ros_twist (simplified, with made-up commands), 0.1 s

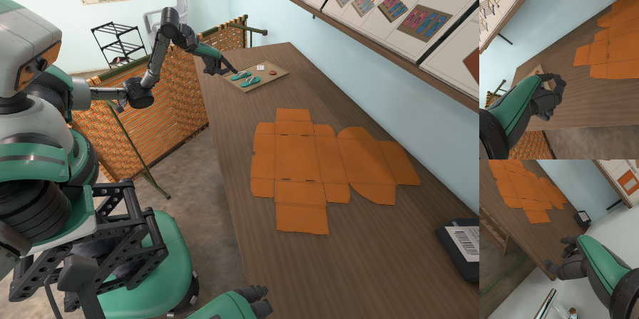R 287 -531 1000, 0 0 -100, 100 0 0, 44, tips 39 37 121, 24 114 121, 3 78 124, -16 79 124, -33 79 111. L 589 106 989, 0 0 -100, -100 0 0, 0, tips 47 -85 81, 25 -130 111, 5 -29 86, -8 -25 89, -18 -30 94. Base. Camera 305 -566 1369, 32 58 -75, 85 -52 -4

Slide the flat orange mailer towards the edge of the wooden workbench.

right_twist: {linear: {x: 0.000, y: 0.000, z: 0.000}, angular: {x: 0.00, y: 0.00, z: 0.00}}
right_gripper: {position: 0.006}
right_thumb: {thumb_x: -0.005, thumb_y: 0.088, thumb_z: -0.095}
right_index: {index_x: 0.000, index_y: 0.000, index_z: 0.000}
right_middle: {middle_x: 0.001, middle_y: -0.064, middle_z: -0.029}
right_ring: {ring_x: 0.007, ring_y: -0.062, ring_z: -0.012}
right_little: {little_x: 0.014, little_y: -0.042, little_z: -0.001}
left_twist: {linear: {x: 0.000, y: 0.000, z: 0.000}, angular: {x: 0.00, y: 0.00, z: 0.00}}
left_gripper: {position: 0.000}
left_thumb: {thumb_x: 0.000, thumb_y: 0.000, thumb_z: 0.000}
left_index: {index_x: 0.000, index_y: -0.012, index_z: -0.019}
left_middle: {middle_x: 0.000, middle_y: -0.003, middle_z: -0.017}
left_ring: {ring_x: -0.006, ring_y: 0.002, ring_z: -0.017}
left_little: {little_x: 0.007, little_y: 0.003, little_z: -0.010}
cmd_vel: {linear: {x: 0.000, y: 0.000}, angular: {z: 0.00}}
